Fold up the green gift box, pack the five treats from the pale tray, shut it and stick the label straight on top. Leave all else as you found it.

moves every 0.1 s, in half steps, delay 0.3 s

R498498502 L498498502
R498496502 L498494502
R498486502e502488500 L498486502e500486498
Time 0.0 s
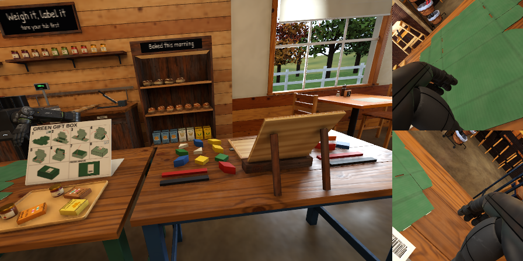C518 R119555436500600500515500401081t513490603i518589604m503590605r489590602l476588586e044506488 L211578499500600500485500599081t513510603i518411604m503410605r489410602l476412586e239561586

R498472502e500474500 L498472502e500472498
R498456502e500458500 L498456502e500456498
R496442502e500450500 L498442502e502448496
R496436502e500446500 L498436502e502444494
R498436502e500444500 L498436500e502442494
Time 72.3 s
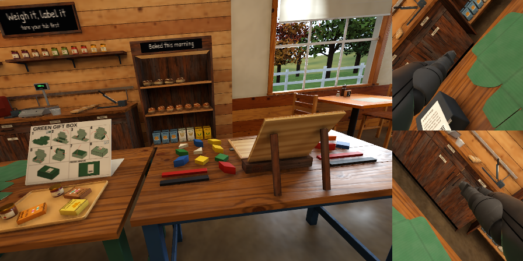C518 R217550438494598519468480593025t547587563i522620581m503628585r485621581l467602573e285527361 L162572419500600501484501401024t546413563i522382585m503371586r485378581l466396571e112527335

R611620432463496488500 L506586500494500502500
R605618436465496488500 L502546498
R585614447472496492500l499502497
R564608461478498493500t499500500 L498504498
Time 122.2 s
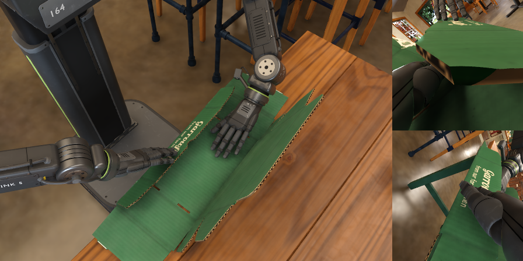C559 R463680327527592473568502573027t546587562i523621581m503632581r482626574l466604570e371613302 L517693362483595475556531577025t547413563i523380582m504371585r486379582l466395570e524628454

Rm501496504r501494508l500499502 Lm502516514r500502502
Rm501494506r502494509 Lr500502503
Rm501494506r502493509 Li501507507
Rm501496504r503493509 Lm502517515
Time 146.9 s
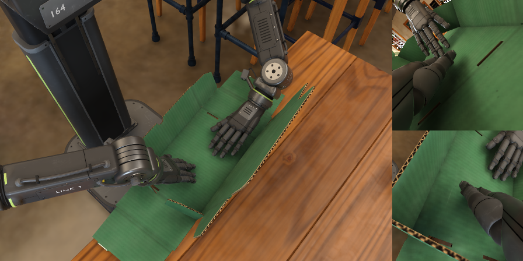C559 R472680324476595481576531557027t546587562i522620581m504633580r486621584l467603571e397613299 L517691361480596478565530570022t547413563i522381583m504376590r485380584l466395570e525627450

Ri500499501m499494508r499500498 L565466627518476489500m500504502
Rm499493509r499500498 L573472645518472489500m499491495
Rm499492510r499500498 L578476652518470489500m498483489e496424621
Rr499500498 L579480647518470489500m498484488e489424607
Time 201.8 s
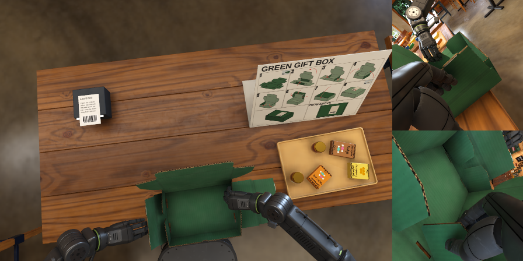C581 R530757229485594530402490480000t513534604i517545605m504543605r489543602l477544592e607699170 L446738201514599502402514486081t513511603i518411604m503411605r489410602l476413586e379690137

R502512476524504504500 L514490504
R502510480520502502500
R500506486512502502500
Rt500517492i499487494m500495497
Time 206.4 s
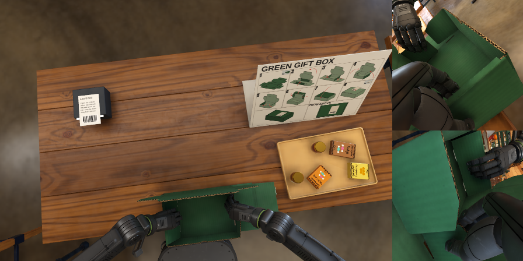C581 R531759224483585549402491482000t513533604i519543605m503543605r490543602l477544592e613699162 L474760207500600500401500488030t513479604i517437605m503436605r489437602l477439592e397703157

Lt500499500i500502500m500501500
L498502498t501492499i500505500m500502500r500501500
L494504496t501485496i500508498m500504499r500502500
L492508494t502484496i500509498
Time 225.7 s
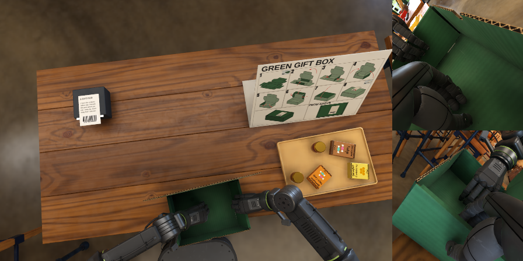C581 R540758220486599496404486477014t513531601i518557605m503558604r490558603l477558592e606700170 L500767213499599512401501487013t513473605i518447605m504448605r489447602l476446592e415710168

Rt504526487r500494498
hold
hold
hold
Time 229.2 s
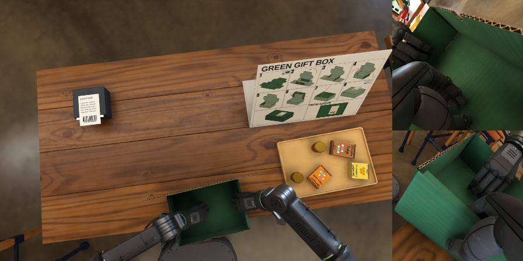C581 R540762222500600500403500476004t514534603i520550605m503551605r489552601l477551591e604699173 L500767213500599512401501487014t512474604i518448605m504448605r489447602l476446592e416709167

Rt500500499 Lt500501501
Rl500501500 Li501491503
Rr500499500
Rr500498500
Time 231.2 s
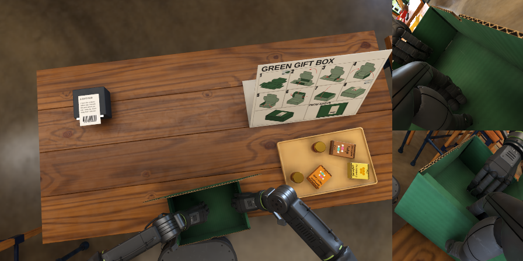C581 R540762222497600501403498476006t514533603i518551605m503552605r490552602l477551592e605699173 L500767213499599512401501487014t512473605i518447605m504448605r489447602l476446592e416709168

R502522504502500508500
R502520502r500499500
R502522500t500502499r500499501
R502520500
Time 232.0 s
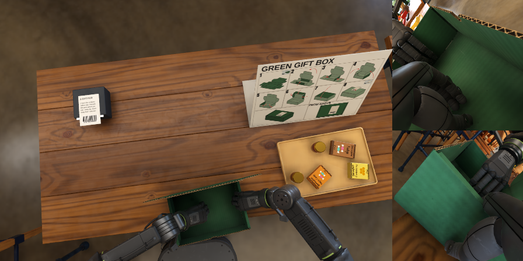C581 R540766223483598504405485473007t513532603i518551605m503552604r490551602l476552592e603704171 L500767213500599513401501486014t513474605i518447606m504448605r489447602l476446592e416709167

Rt499504498l501498500 Li501493502
hold
Rt500505498
Ri501498499m501499499
Ri501498500 Li502493501
R504512498t500506499 L498514498t500501500i502492501r500499500l500499500
R504502492500502498500 L498498496
R502490486502504496500m500498499 L498472494t500505500i501490501m500497500r500497500l500497500
R502478480506506494500t500506498 L496426488t499507500i501487501m500494500r500495500l501495500
R500468478506506496500t500503499i499496499m500499500r500497500 L492382482t500503500i500497500m500497500r500497500l501497500
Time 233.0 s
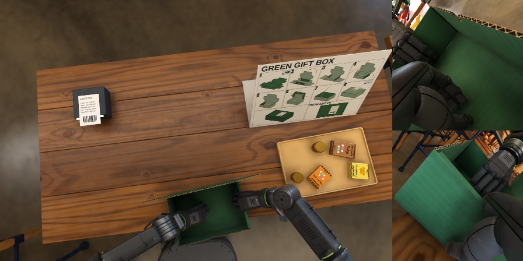C581 R540766223483599504405485473006t513532603i518551605m503551604r490551602l477551592e603704171 L500767213500599513401501486014t513474604i518447605m504448605r489447602l476445592e416709168

R498472480506504496500t501512495i499491497m500497499r500495500l500499500 L480362474500498500500t500506500i499500499m500493500r500493500l500493500
Rt502522490i499486495m500495498 L464370472500496498500t500503500i499504499m500497500r500496500l500497500
R498494496t502524488i499486494m500495498r500496498l500499500 L434400470498490494500t500506500i499498499m500493500r500493500l500493500
Ri499485494m500494498r501495498l500498499 L406430468496482492500t500502500i499500500m500498500r500498500l500498500
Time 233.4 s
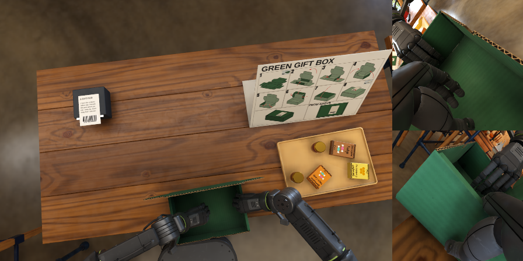C581 R541763222487599507404489475006t514532603i518551605m503551604r490551602l477550592e607701168 L499758212498599512401500486027t513479605i519436606m504443605r489443602l477441592e413706168

L380458461496476490500t500505500i500496500m500495500r500496500l500495500e392466417
R498498502i500484494 L366472459496474490500t500503500i500498500m500498500l500498500
R498498518t502523488 L358480457496472488500t500504500i500496500m500496500r500496500l500496500
R500498536 L356482457496472488500i500498500m500498500r500498500l500498500
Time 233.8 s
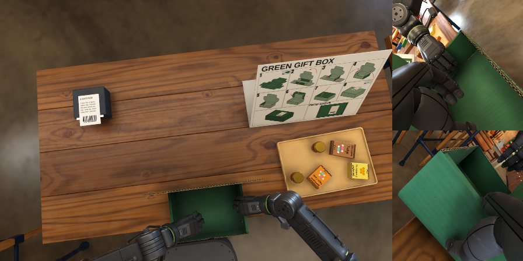C581 R540762221488599508404490475004t514534603i517550605m503550604r489549602l477549592e608700167 L491739207500599512402503481035t513484605i518437605m504437605r489436602l477435592e402698165

R500498550 L356482457496470488500t500504500i500497500m500496500r500497500l500497500
R502498554 L356484457496470488500t500502500m500498500
R502500554500502500500 L356484457496470488500t500503500i500497500m500497500r500497500l500497500
R502498556e462502538 L356484457496470490500i500497500r500497500
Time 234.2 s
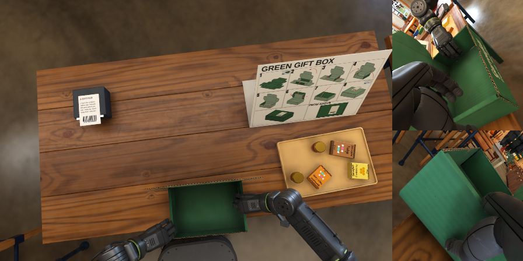C581 R540761223488599508404490475004t514534603i518550605m503550604r490548602l477549591e607701169 L469735201505599511406509466042t513488605i518433605m504433606r489433602l477431592e384692146

R502500556e460500540 L356482457496470490500t500503500i500497500m500497500r500497500l500498500
R500498552t500516492i499488495m501496498r500497499 L368482461496472490500
R500500536t500505498i500497499m500499499r500499500 L408488474498480492500
Rt500499500i500501500m500501500r500501500l500501500 L452492486
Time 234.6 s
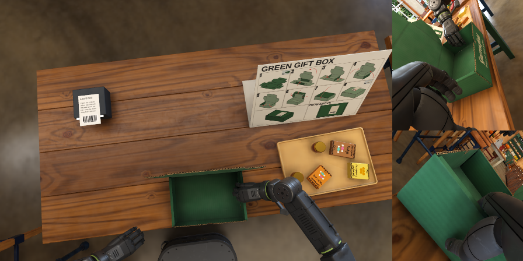C581 R540762233487599507404489476004t514534603i518551606m503550604r490548602l477549591e601702174 L445732194510599511414514451049t512491605i518430605m504430606r489430602l477427592e373681123

Rt500499500i500501500m500501500r500502500l500502500
Rt500499500i500502500m500502500r500502500l500503500
Rt500498500i500502500m500503500r500503500l500503500
Rt500497500i500503500m500503500r500503500l500503500
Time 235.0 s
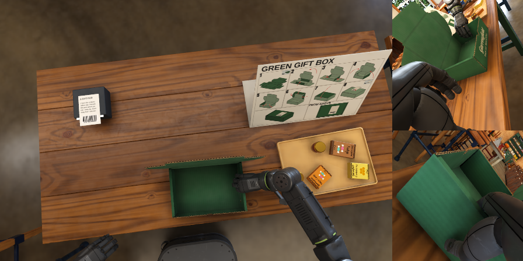C581 R540761239487599507404489476006t514532603i518552606m503551604r490549603l477549591e596702179 L428730189514598511422518440052t512493605i518428605m504428605r489428602l477426592e371671108

hold
Rt499495500i500502499m500502500r500505500l500505500
Rt499489501i500507500m500507501r500509500l500510501
Rt499489501i500507500m500507501r500509499l500510501
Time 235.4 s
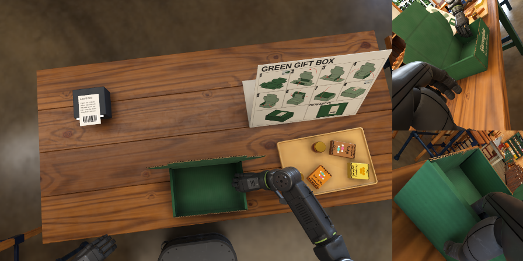C581 R540762240487599508403490476012t514530603i518555606m503554605r490552603l477552591e596702179 L428730189514598511422518440052t512493605i518428605m504428605r489428602l477426592e371671107

hold
Rm500503500
Rr500501500
R502490498
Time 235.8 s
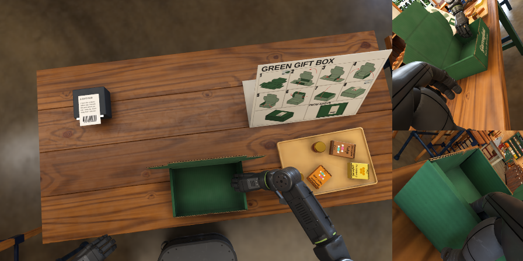C581 R540762240488599508403490476027t513520604i518561606m503560605r490560602l477562592e596702179 L428730189514598511422518440052t512493605i518428605m504428605r489428602l477426592e371671107

R504456494t500499500
R506420490
R510398486500502500500
R516400482498508500500t500497500i500502500m500502500r500502500l500503500
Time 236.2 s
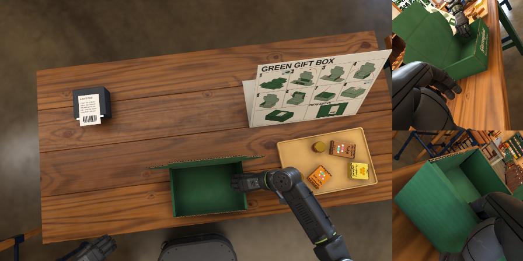C581 R540761240488599508403490476033t513517604i518563606m503563605r490563602l477564592e596702179 L428730189514598511422518440052t512493605i518428605m504428605r489428602l477426592e371671107

R532422474496522498500
R550450466494538498500t500497500i500503500m500503500r500503500l500503500
R566474458492550496500t500496501i500503500m500503500r500504500l500503500e572458432
R574488454490556496500r500503500
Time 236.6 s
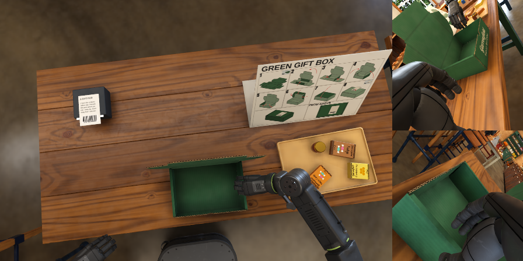C581 R542745238488599508403490479036t513515604i518564606m503564605r490564602l477566592e602696177 L428730188514598511422518440052t512493605i518428605m504428605r489428602l477426592e371671107

R576492452490560496500t500496500i500504500m500504500r500504500l500504500
R576494452490562496500t500498500i500502500m500502500r500502500l500502500
R576494452490562496500t500495500i500505500m500505500r500505500l501503500
R578494452490560496500t500497500i500503500m500503500r500503500l500502500
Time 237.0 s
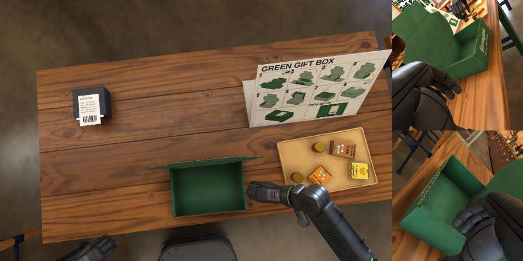C581 R553741231493600507401493507044t513511605i518567606m503567605r490568602l477570592e613690167 L428730188514598511422518440052t512493605i518428605m504428605r489428602l477426592e371671107

R578494454492560494500t500494500i500506500m500506500r500506500l500505499
R572496456492556494500
R550496468494540496500
hold
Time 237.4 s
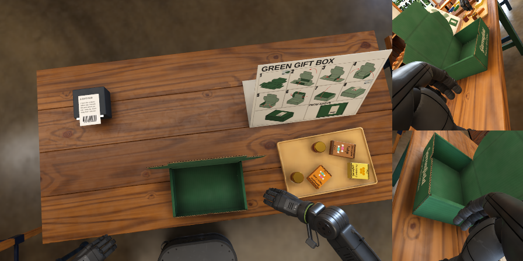C581 R566740224497600503409496542052t513507605i518572606m503572605r490572602l477574592e623681153 L428730189514598511422518440052t512493605i518428605m504428605r489428602l477426592e371671107

hold
hold
hold
R500500498
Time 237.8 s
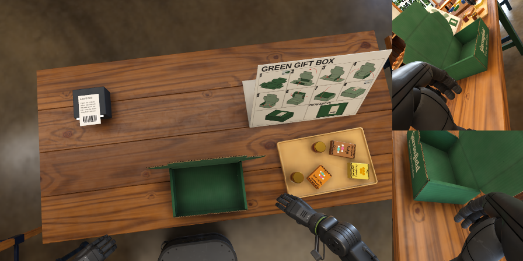C581 R574739219500600500421500561060t513503605i518575606m503575605r490576602l477576591e627673145 L428730188514598511422518440052t512493605i518428605m504428605r489428602l477426592e371671108

hold
hold
R500500498
hold
L500500496
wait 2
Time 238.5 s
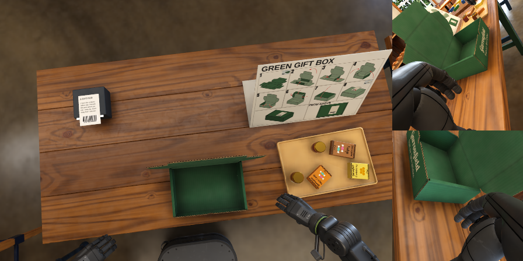C581 R574740219500600500421500561060t513503605i518575606m503575605r490576602l477576591e627673144 L428730189514598511422518440052t512493605i518428605m504428605r489428602l477426592e371671107

hold
hold
B503496499
B511486497
L502498502 B520473495
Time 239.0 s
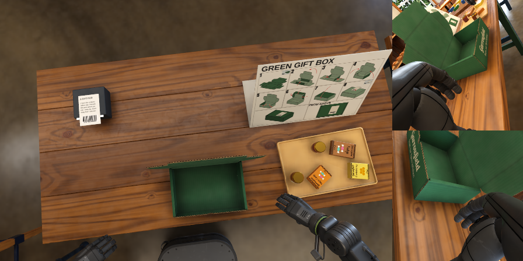C581 R574740219500600500421500561060t513503605i518575606m503575605r490576602l477576591e627673144 L428730188514598511422518440052t512493605i518428605m504428605r489428602l477426592e371670107

B527463494
B531459493
B530461493
B523469494
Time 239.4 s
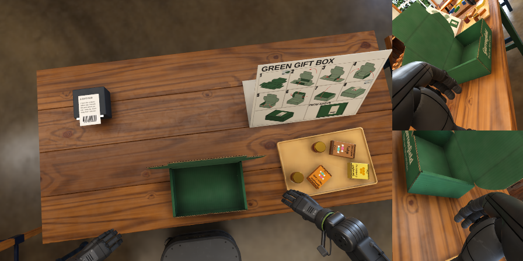C581 R581739224501600501421500562060t513503605i518575606m503576605r490576602l477576591e632673148 L434730195515598511422518441052t512493605i518428605m504428605r489428602l477426592e376671113

B514482496
hold
hold
hold
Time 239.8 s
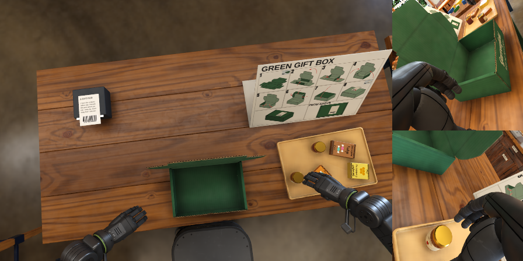C581 R599741238500600500422500563060t513503605i518575606m503576605r490576602l477576591e647673160 L452730211514599510420517442052t512493605i518428605m504428605r489428602l477426592e391671130

hold
hold
hold
hold
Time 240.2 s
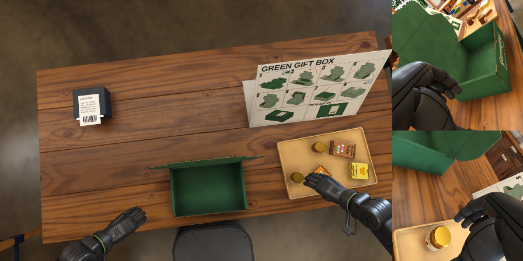C581 R598739236500600500422500563060t513503605i518575606m503576605r490576602l477576591e649673160 L450730210515598511420518442052t512493605i518428605m504428605r489428602l477426592e392670131

hold
hold
hold
hold
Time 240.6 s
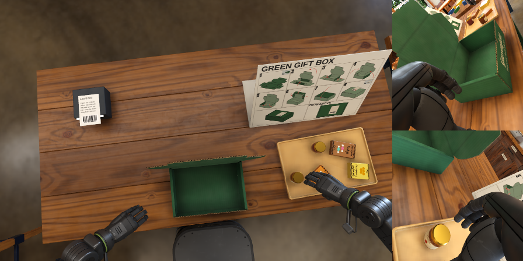C581 R598740237500600500422500563060t513503605i518575606m503576605r490576602l477576591e649673161 L451730211514598511420518442052t512493605i518428605m504428605r489428602l477426592e392671131

R482524520
R464550540
R458578550
R464590542
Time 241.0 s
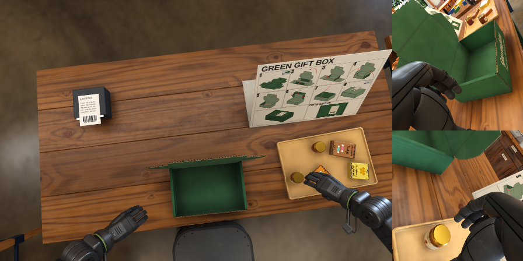C581 R598740237500600500422500563060t513503605i518575606m503576605r490576602l477576591e649673161 L451730211514598510420518442052t512493605i518428605m504428605r489428602l477426592e392671131

R478588526
R488578510
R496560500
R500544498
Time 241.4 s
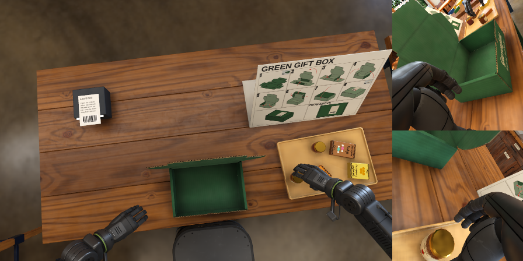C581 R592752245500600499422500563060t513503605i518575606m503576605r490576602l477576591e645683169 L451730211514598510420518442052t512493605i518428605m504428605r489428602l477426592e392671131

R500526498
hold
hold
Rt500501500i500498500m500497500r500497500l500497500
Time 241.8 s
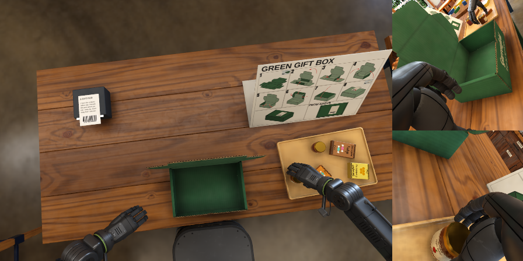C581 R591762245500600500422500563060t513503605i518575606m503576605r490576602l477576591e642689172 L451730211514598511420518442052t512493605i518428605m504428605r489428602l477426592e392670131

Rt500506500i500493500m500492500r500491500l500492501
Rt500510500i500489500m500488500r500488500l500488500
Rt500510500i500489500m500488500r500488500l499493499
Rt500510500i500488500m500489500r500489500l499496498
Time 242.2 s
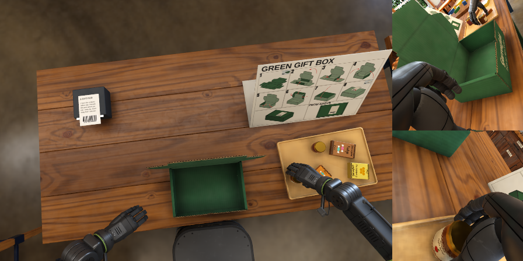C581 R591763245500600500422500563058t513503605i518574606m503574605r490574602l478573592e642689172 L451730211514598511420518442052t512493605i518428605m504428605r489428602l477426592e392670131

Rt500510500i500494500m500499500r500495500l499499499
Rt500502499i500498499m501499499r500495500l500495500
Rt501509498i499496498m501497498
Rt501515497i499491498m500494498r500498500
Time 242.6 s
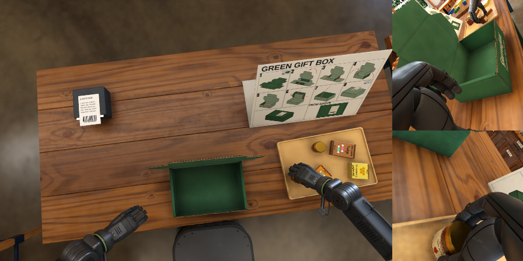C581 R591763245500600500422500563037t513512605i518562606m503561606r490559602l477563592e642689172 L451730211514598511420518442052t512493605i518428605m504428605r489428602l477426592e392670131

Rt501517496i499491498
R500496498t501518496i500489498m500493498r500499500l500498500
R500480498i500488498m501492499r500498500l500497500
R500462498t501517497
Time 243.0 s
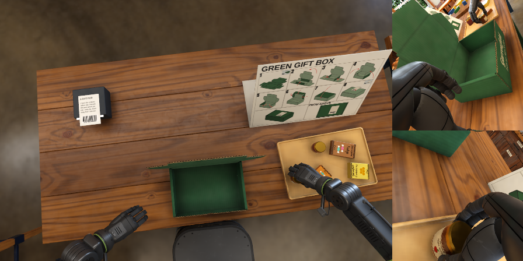C581 R591763245500600500422500563036t513514604i518562605m503562605r490556602l477559592e642690172 L451730211514598510420518442052t512493605i518428605m504428605r489428602l477426592e392670131

R500442498
R500430498
R500424498
R502426498
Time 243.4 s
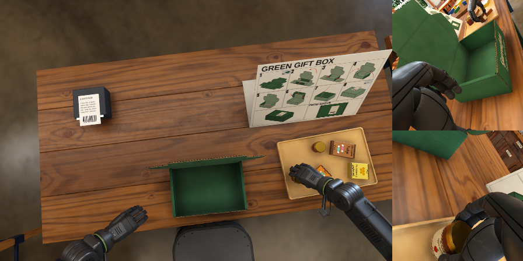C581 R591760245500600500422500563035t513514604i518562605m503561606r490554602l477556592e642688172 L451730211514598510420518442052t512493605i518428605m504428605r489428602l477426592e392670131

R500446500
R500470498
hold
R500496498
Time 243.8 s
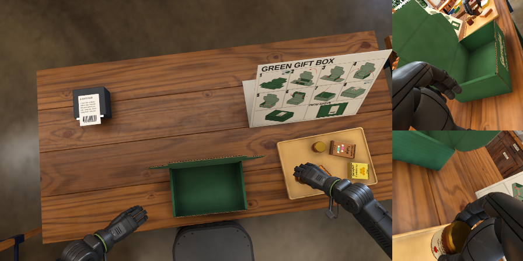C581 R591748245500600500422500563035t513514604i518561605m503561606r490554602l477556592e644684170 L451730211514598510420518442052t512493605i518428605m504428605r489428602l477426592e392670131

hold
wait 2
R456476486500486502500
R412456474500470500500
R370450461500456500500e478514546
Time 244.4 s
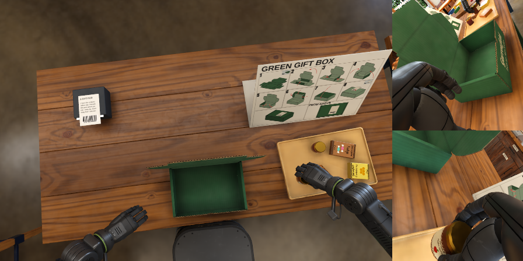C581 R591746245500600500422500563035t513514604i518561605m503561606r490554602l477556592e645682170 L451730211514598510420518442052t512493605i518428605m504428605r489428602l477426592e392670131

R352458457500448500500
R338476453500444500500
R332488449500440500500
R328496449500440502500
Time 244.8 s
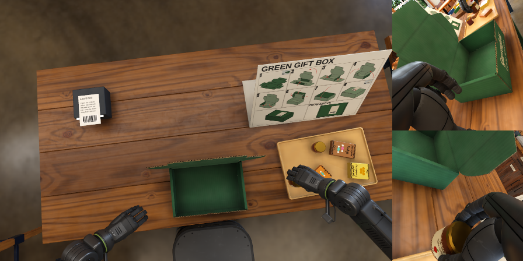C581 R580741242500600500415500553035t513514604i518561605m503561606r490554602l477556592e643683173 L451730211514598511420518442052t512493605i518428605m504428605r489428602l477426592e392670131

R330500449500440502500
R342510451500444502500
R364524457500452500500
R406552470500466500500
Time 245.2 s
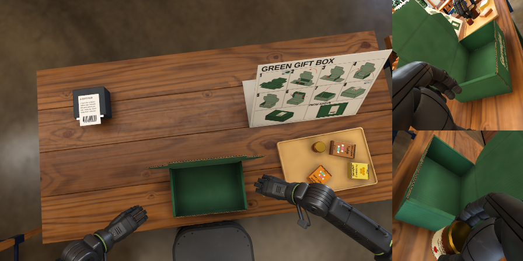C581 R553738234500600500402500522035t513514604i518561605m503561606r490554602l477556592e634691186 L451730211514598510420518442052t512493605i518428605m504428605r489428602l477426592e392670131

R448580482e452540518
R480598490500492502500e474538498
R496602494
R502588496
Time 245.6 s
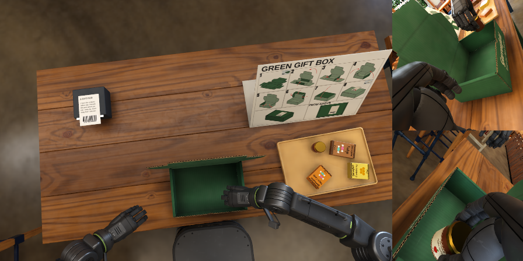C581 R529742227501600500400501493035t513514604i518561605m503561606r490554602l477556592e618700198 L451730211514598510420518442052t512493605i518428605m504428605r489428602l477426592e392670131

R504566498t501514498i499492499m500494498
R502538498t500505500i500497500m500498500
Rt500499500i500501500m500501500r500501500l500501500
Rt500499500r500502500l500502500
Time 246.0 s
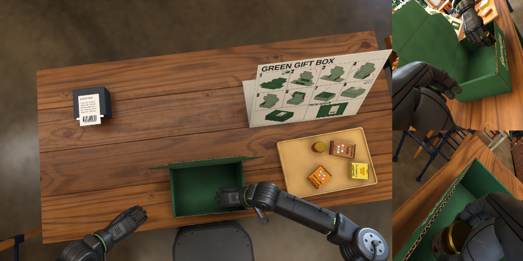C581 R526758226500600499401500489035t513514604i518561605m503561606r490554602l477556592e614706197 L451730211514598511420518442052t512493605i518428605m504428605r489428602l477426592e392670131

Rt500499500i500502500m500502500r500503500l500503500
Rt500498500i500502500m500503500r500503500l500503500
Rt500495500i500506500m500507500r500507500l500507500
Ri500507499m500508499r500512500l500513500
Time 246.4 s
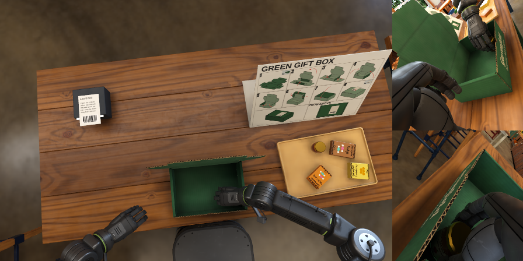C581 R526763226500600499401500490039t513512605i518563606m503562606r490555602l477556592e613708196 L451730211514598511420518442052t512493605i518428605m504428605r489428602l477426592e392670131

Rt500497500r500512500l500513500
Rr500508500
R502494500t500501500
R502470500t500501500
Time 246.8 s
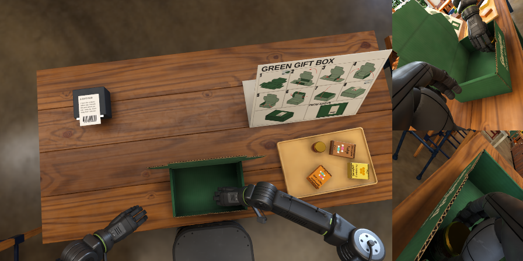C581 R526763226500600499401500490049t513508605i518568606m503569606r490563602l477565592e614708196 L451730211514598511420518442052t512493605i518428605m504428605r489428602l477426592e392670131

R502440500
R504404500500502500500
R512384502500506500500r500501500
R540392516500520500500
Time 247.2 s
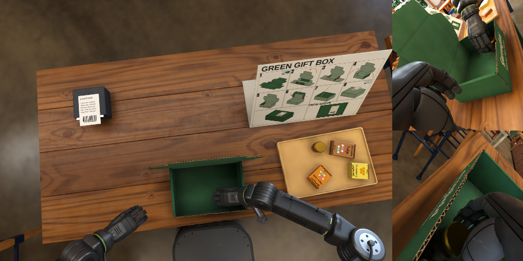C581 R526762226500600499401500490051t513507605i518571605m503572605r490571602l477573592e614707197 L451730211514598511420518442052t512493605i518428605m504428605r489428602l477426592e392670131

R574416532500536500500t500499500i500501501r500501500l500501500
R614452551500554500500r500501500
R640476565500568500500t500498500i499501500m500501500r500501500l500501500
R658494571500576500500r500501500e582452426
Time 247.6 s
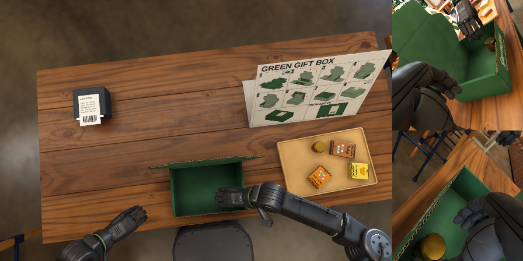C581 R528745227500600500400500494051t512508605i518571605m503572605r490572602l477573592e618701198 L451730211514598510420518442052t512493605i518428605m504428605r489428602l477426592e392670131

R662500573500580500500i500502500m500502500r500502500l500501500
R664500575500580500500t500499500
R664500575500582500500t500499500l500501500
R664500575500582498500t500499500m500501500
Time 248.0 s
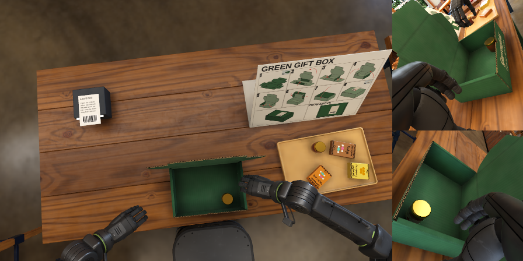C581 R549739237500600500404500528054t512506605i517572605m503572605r490573602l477575592e631694189 L451730211514598511420518442052t512493605i518428605m504428605r489428602l477426592e392670131

R664500575500582498500t500498500i500501500m500501500r500501500l500502499
R664502575500580498500m500501500
R664502577502580498500t500498500i500501500m500502500r500502500
R664502575502582498500m500501500r500501500
